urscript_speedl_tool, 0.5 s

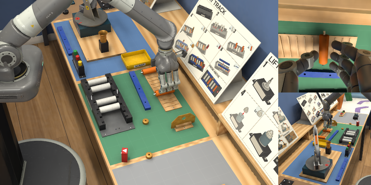R 132 1175 1314, 5 100 -4, 35 -6 -93, 27, tips 0 -26 176, 30 24 178, 0 24 178, -30 24 178. Base. Camera 1238, 1 68 73, 100 -1 0

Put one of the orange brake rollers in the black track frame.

speedl(in_tool([-0.001, 0.000, 0.027, 0.01, 0.00, -0.01]), a=5)
rq_move(210)
set_thumb([0.000, 0.000, 0.000])
set_index([0.000, 0.000, 0.000])
set_middle([0.000, 0.000, 0.000])
set_ring([0.000, 0.000, 0.000])
set_base([0.000, 0.000, 0.000])
